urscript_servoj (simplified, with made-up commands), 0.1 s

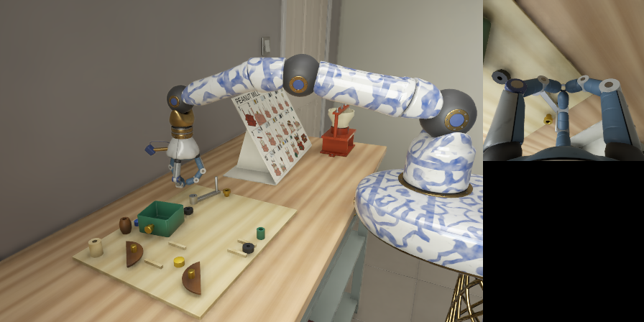R joints -21 70 -20 41 20 69 82, 692 167 46, 4 1 -100, 26 -96 0, 9, tips 0 -13 132, 11 6 132, -11 6 132. Torso joints 582. Base. Camera 78 908 475, 46 -81 -35, -87 -49 -2
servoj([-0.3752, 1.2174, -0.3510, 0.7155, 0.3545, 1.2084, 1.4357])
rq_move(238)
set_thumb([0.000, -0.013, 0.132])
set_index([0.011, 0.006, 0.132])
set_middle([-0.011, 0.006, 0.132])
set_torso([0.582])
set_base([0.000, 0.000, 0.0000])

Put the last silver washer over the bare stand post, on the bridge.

servoj([-0.3740, 1.2127, -0.3521, 0.6996, 0.3521, 1.2290, 1.4403])
rq_move(255)
set_thumb([0.000, -0.010, 0.130])
set_index([0.006, 0.004, 0.130])
set_middle([-0.007, 0.004, 0.129])
set_base([0.000, 0.000, -0.0001])
